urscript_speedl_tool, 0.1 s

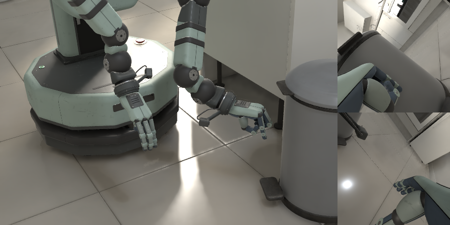R -103 688 1077, 0 100 0, 48 0 -88, 81, tips 13 -10 103, 18 89 104, 3 90 105, -11 90 102. L 212 730 1115, 47 86 -19, -80 51 33, 0, tips 18 -37 68, 15 -39 104, 5 -37 62, -9 -34 56. Camera 933, -3 50 87, 100 6 0

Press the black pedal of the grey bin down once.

speedl(in_tool([-0.001, -0.001, 0.089, 0.00, 0.00, 0.00]), a=5) # right
rq_move(0) # right
set_thumb([0.000, 0.000, 0.000]) # right
set_index([0.000, 0.000, 0.000]) # right
set_middle([0.000, 0.000, 0.000]) # right
set_ring([0.000, 0.000, 0.000]) # right
speedl(in_tool([-0.003, 0.044, 0.072, 0.00, 0.00, 0.00]), a=5) # left
rq_move(255) # left
set_thumb([0.000, 0.000, 0.000]) # left
set_index([0.000, 0.000, 0.000]) # left
set_middle([0.000, 0.000, 0.000]) # left
set_ring([0.000, 0.000, 0.000]) # left
